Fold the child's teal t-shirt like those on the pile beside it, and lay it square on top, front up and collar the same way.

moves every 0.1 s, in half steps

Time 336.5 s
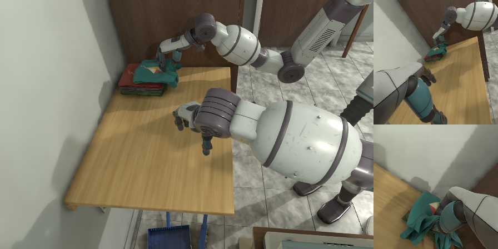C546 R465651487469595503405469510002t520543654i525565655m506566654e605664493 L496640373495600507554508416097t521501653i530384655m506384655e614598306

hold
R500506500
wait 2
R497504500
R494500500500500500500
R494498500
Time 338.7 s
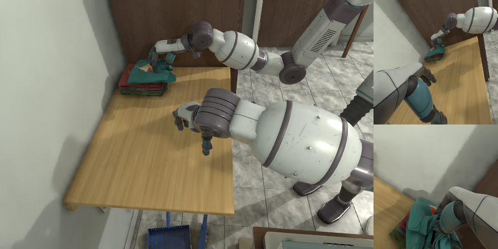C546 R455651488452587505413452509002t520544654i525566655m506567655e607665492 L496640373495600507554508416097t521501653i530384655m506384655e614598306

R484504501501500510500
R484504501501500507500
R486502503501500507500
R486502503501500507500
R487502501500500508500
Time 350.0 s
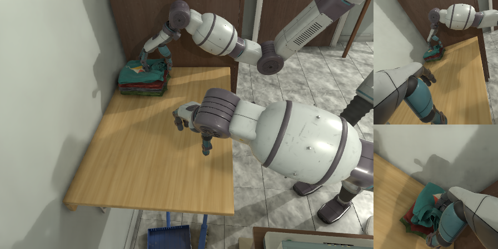C546 R457650489500600500401500510082t521509653i530612654m506612654e581651494 L496640373495600507554508416097t521501653i530384655m506384655e614598307

R506500500t500494500i500505500m499506501
R506500500t500497500i500503500m500503500
R504500499t500494500i500505500m500505500
R504502499t500493500i500507500m500507500
R504500499i500507500
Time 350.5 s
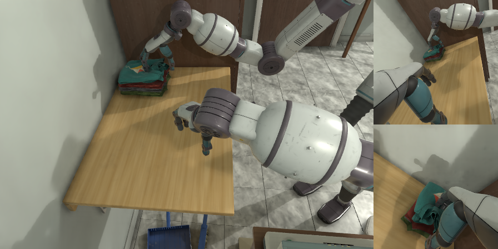C546 R458650488500600500401500510098t521501653i530620654m506620655e582652494 L496640373495600507554508416097t521501653i530384655m506384655e614598307

hold
Ri500501500
Ri500499500m500500499
Ri500498500m500499500
R499496501t501502500m500501500
R499488501t501499500i500497500m500498500
R500478500m500497500
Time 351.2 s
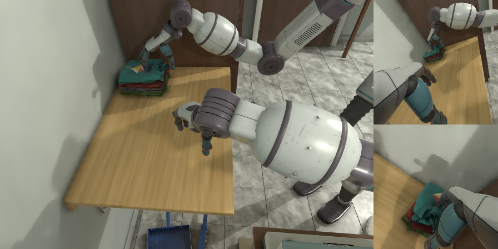C546 R458649489500600500401500510100t522499653i530619654m506620654e582652494 L496640373495600507554508416097t521501653i530384655m506384655e614598307

R500474500t500498500
R500474500
R500474500
R500474500
R500472500
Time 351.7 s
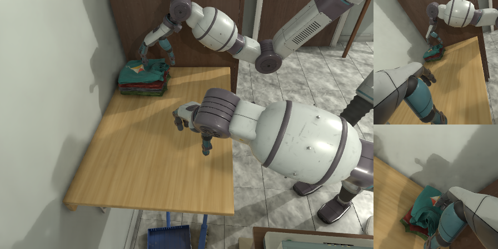C546 R458642489500600500401500510100t521498653i530618654m506618654e579650495 L496640373495600507554508416097t521501653i530384655m506384655e614598307

R500476500500502500500t500502500i500498500m500498500
R500486500500510500500t500503500i500497500
R500494500500516500500t500501500i500499500m500499500
R499498501500522500500t500502500i500498500m500497500
R499496501500526500500t500505500i500496500m500498500
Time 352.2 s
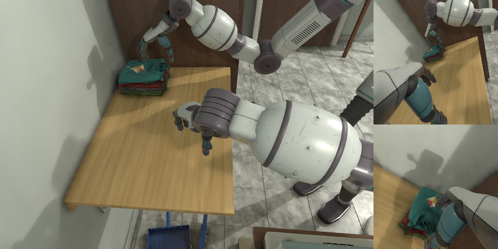C546 R458639489500600500402500522095t522500653i530615654m506615654e577649493 L496640373495600507554508416097t521501653i530384655m506384655e614598307

R500496500500528500500t499500500i500498500m500499500
R500496500500530500500t500502500i500496500m500497500
R499496501500532500500t500501500m500499500
R499496501501534499500t500508500i500494500m500497500
R499496501501534499500t500501500i500497500
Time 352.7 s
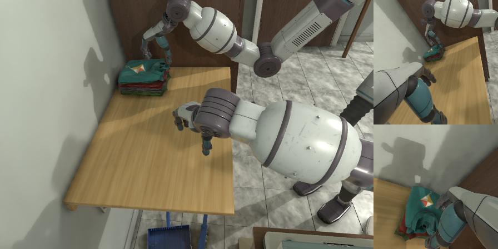C546 R458638489500600499412501548084t521506653i530609654m506613654e575649486 L496640373495600507554508416097t521501653i530384655m506384655e614597307

R499494501503536500500t500503500i500496500m500495500
R499494501503536500500t500503500m500495500
R500494500501536501500i500496500m500495500
R500496500500534500500t500504500m500495500
R499496501501532499500t500501500m500499500
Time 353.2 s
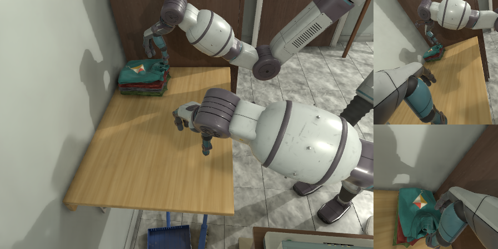C546 R458637489500600499431501572075t521510653i530605654m506606654e572647479 L496640373495600507554508416097t521501653i530384655m506384655e614597307

R497494503501532499500t500507500i500495500m500498500
R499496501501530499500t500501500i500500501
R500498500501528499500t500502500i500499500m500498500
R500496500501524499500t500499500i500502500m500499500
R500496500500522500500e488490473
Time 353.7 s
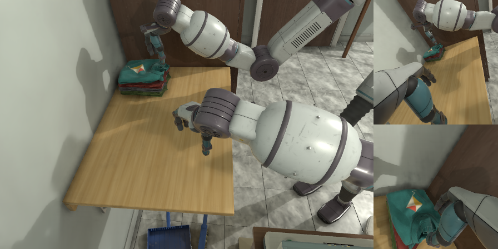C546 R458636490500600499451501587071t521512653i530603655m506604654e568644474 L496640373495600507554508416097t521501653i530384655m506384655e614597307

R499496501500516500500
R499498499
R500500500503504500500
R500500500
R500500500500500500500
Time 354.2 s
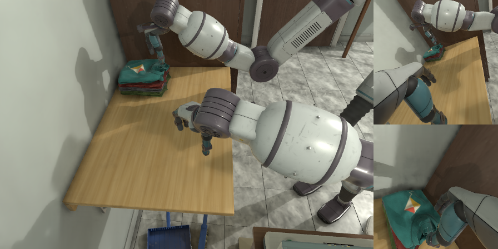C546 R457635490500600500456500590071t521512653i530604655m506604654e566643471 L496640373495600507554508416097t521501653i530384655m506384655e614598307

hold
hold
R497500500 B499501500
R493500501 B497502500
R487500501 B495503500
R484498501 B493504500
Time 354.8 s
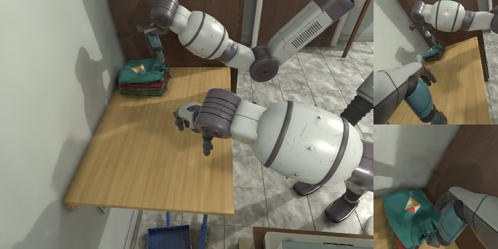C546 R457636490500600500456500590071t521512653i530604655m506604654e567642470 L497640373495600507554508416097t521501653i530384655m506384655e615598306

R479498501 B491506500
R475500503 B489507500
R472500503 B488508500
R470498501 B487509500
R467498501 B486509500
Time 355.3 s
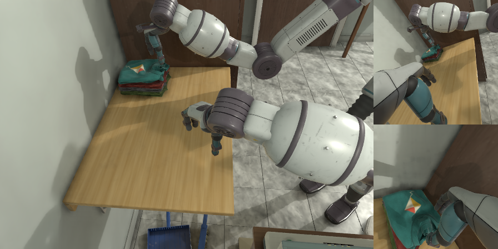C546 R457636490501600500456501590071t521512653i530604655m506604654e569638469 L503640373495600507554508416097t521501653i530384655m506384655e621598306

R467500501 B486509500
R469500503 B487508500
R469500503 B488508500
R473502501 B488507500
R476500501 B490507500
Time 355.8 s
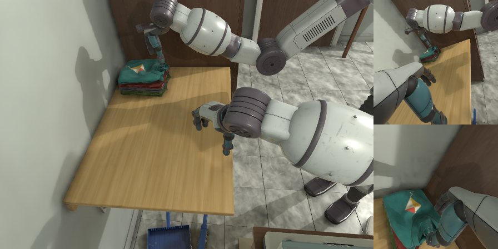C546 R457636490501600500456501590071t521512653i530604655m506604654e572633468 L511640372495600507554508416097t521501653i530384655m506384655e629598306

R482500501 B492505500
R486498500 B494504500
R492502500
R496502501
hold
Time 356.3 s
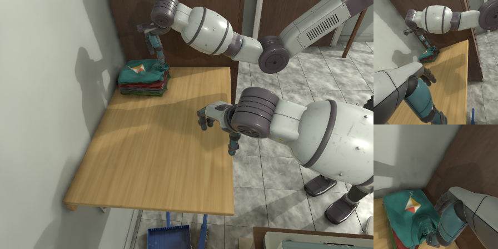C546 R457635490500600500456500590071t521512653i530604655m506604654e573631468 L515640372495600507554508416097t521501653i530384655m506384655e632598305

hold
hold
hold
R500500500500502500500
R501504499500506500500
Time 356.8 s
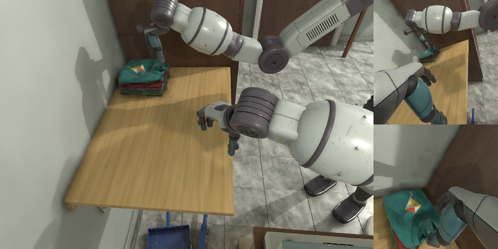C546 R457635490500600500456500590071t521512653i530604655m506604654e573631468 L514640372495600507554508416097t521501653i530384655m506384655e632598305

R500508497500512500500
R501512496500516500500
R500512494500518500500
R503512494500518500500
R501512496501516499500
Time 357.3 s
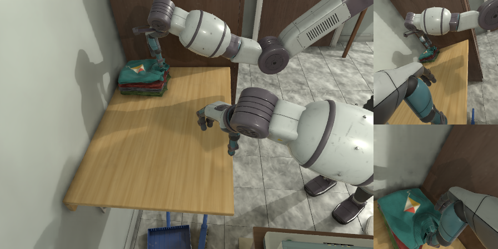C546 R457638489500600499468501595071t521512653i530604655m506604654e572630465 L514640372495600507554508416097t521501653i530384655m506384655e632598305

R501512496501516499500
R500510494500518500500
R501512496500518500500
R501512496501516501500
R501512496501514499500
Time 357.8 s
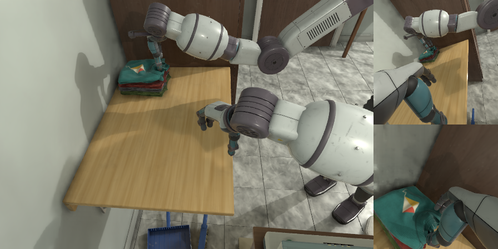C546 R458641488500600500483500598071t521512653i530604655m506604654e571628462 L514640372495600507554508416097t521501653i530384655m506384655e632598305

R500508497500510500500
R500508500500506500500
R500510500
R500510500
R500510500
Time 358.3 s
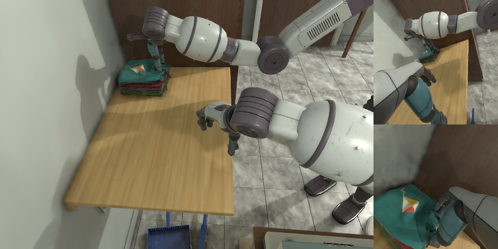C546 R458643487500600500488500599071t521512653i530604655m506604654e570627461 L514640372495600507554508416097t521501653i530384655m506384655e632598305

R500510500
R500510500
R500510500
R500512500
R500510500
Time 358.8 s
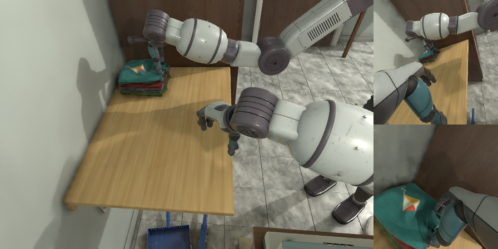C546 R458646487500600500488500599071t521512653i530604655m506604654e571628461 L514640372495600507554508416097t521501653i530384655m506384655e632598305

R500510500
R500510500
R500510500
R500510500
R500510500
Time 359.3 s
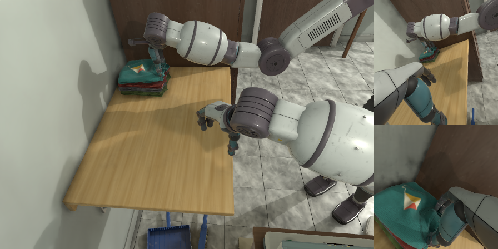C546 R458648487500600500488500599071t521512653i530604655m506604654e572629461 L514640372495600507554508416097t521501653i530384655m506384655e632598305

R500512500
R500510500
R500510500
R500510500
R500512500
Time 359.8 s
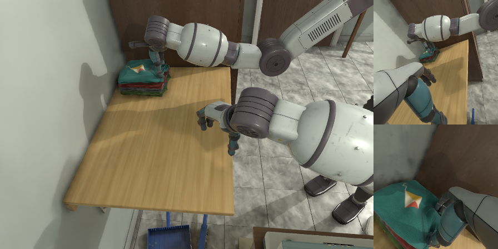C546 R458651487500600500488500599071t521512653i530604655m506604654e572629461 L514640372495600507554508416097t521501653i530384655m506384655e632598305

R500510500
R500512500
R500500500i500501500
hold
Rt500499499
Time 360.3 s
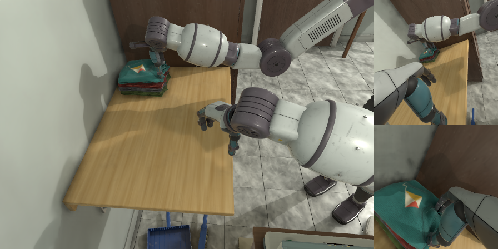C546 R458651487500600500488500599072t521512653i530604655m506604654e572630461 L514640372495600507554508416097t521501653i530384655m506384655e632598305

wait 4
R500504500
Rt500500501m500501500
R500504500
Rt500499501i501503500m500502500
R499506501m500502500
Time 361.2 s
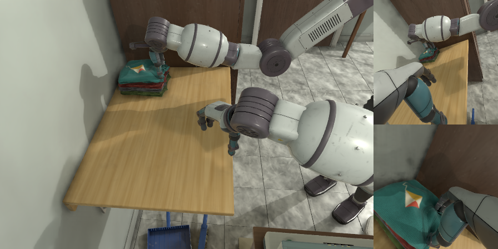C546 R458651487500600500488500599073t521511653i530604654m506605654e573630461 L514640372495600507554508416097t521501653i530384655m506384655e632598305

Rt500497500i500504500m500503500
Rt500497500i500504500m500504500
Rt500496500i500505501m500505501
Rt500495500i500506500m500505501
R500506500i500505500m500505501
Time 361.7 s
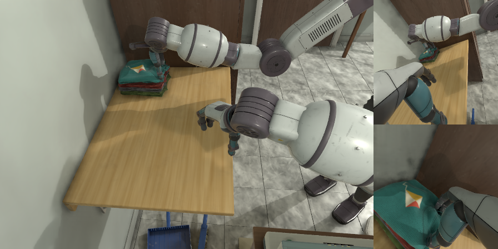C546 R458652487500600500488500599080t521508654i530609655m506609655e573630461 L514640372495600507554508416097t521501653i530384655m506384655e632598305

hold
Rt500496500i500505500m500505500
hold
Rt500495499i500506499m500506499
Ri500505499
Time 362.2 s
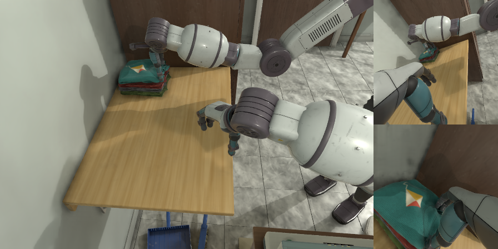C546 R458652487500600501488499599090t521502654i530613655m506613655e573630461 L514640372495600507554508416097t521501653i530384655m506384655e632598305

Rt500503500i499500500m500499500
Rt501508501i500495501m500495500
R499506501t501510501i500494501m500494500
hold
R500504500t500503500
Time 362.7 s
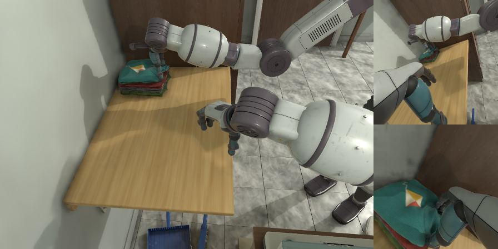C546 R458652488500600501488499599082t522509654i530612655m506612654e573630461 L514640372495600507554508416097t521501653i530384655m506384655e632598305

R500500500t500498500i500499500m500499501
R499500499t499494500i500502500m500502501
R499500499t500492499i500503499m500504500
hold
R500500500i500502500m500503500
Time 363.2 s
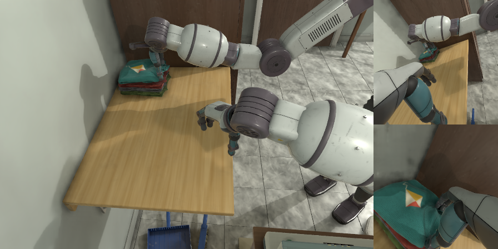C546 R458652487500600501488499599091t521502653i530614654m506614654e573630461 L514640372495600507554508416097t521501653i530384655m506384655e632598305

Rt500498500i500503500m500503500
R500502500t500498500i500504500m500504500
R500506500
hold
Rt500498500i500503500m500503500
R499504501i500504500
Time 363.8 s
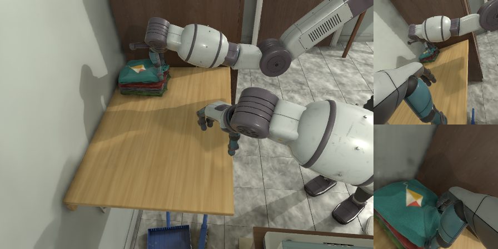C546 R458652487500600500488500599099t521499653i530618655m506619654e573630461 L514640372495600507554508416097t521501653i530384655m506384655e632598305

hold
R500506503
Rt500498500i500504499m500503500
hold
hold
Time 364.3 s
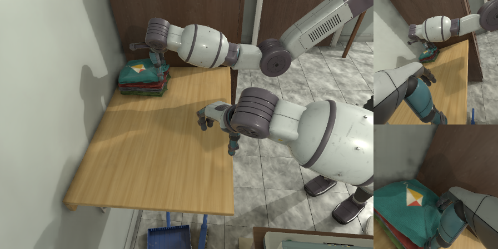C546 R458652487500600501488499599104t521496653i530620654m506621654e573630461 L514640372495600507554508416097t521501653i530384655m506384655e632598305

Ri500503500
R499506501t500499501i500504500m500502501
Rt500498501
Rt500499500
Rt500499500m500502500
Rt500503501i500498501m500500499
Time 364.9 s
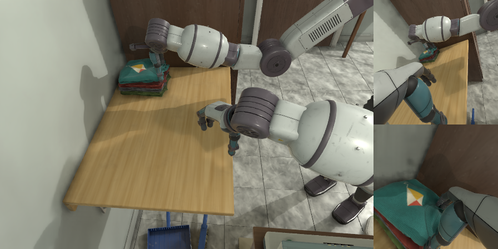C546 R458652487500600501488499599108t521494653i530623655m506623655e573630461 L514640372495600507554508416097t521501653i530384655m506384655e632598305

Rt500506501i500495501m500498500
Rt500508501i500495501
Rt500507501i500495501m500498501
Rt500503500i500497500m500499500
Rt500499500i500498500
Rt500497500i500499500
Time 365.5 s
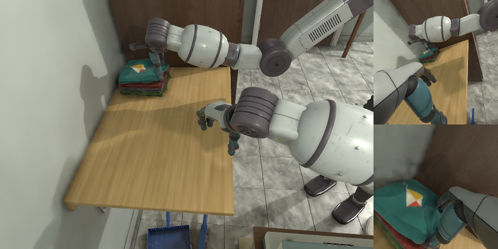C546 R458652488499600501488499599097t521503655i530619655m506620655e573630461 L514640372495600507554508416097t521501653i530384655m506384655e632598305

Rt500497499i500499500
Rt500498499i500499500
R500500500500500500500
R500496500
R499492499497500500500
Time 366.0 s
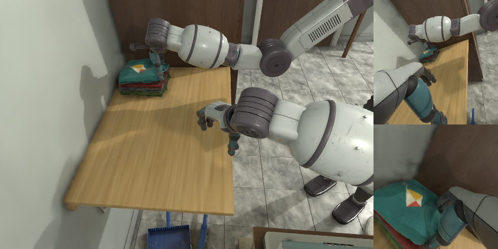C546 R458652487499600502488498599101t521499654i530620655m506620655e573630461 L514640372495600507554508416097t521501653i530384655m506384655e632598305

R499484499496500499500t500499500
R500480500
R500478500t500499500
R500480500t500501500i500499500
R500478503500496500500t501509501i500494501m500497500
